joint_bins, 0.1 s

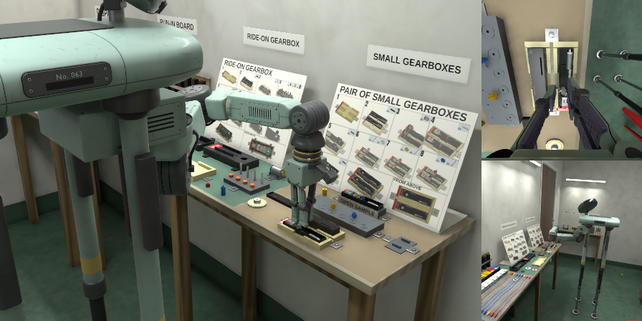R joints -49 94 79 134 79 95 4, 546 -107 52, 0 0 -100, -100 0 0, 19. Torso joints 610. Base. Camera -261 -836 628, 59 71 -37, 77 -64 -1

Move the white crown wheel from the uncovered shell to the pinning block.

128 127 130 128 130 127 128 40 128 128 128 128
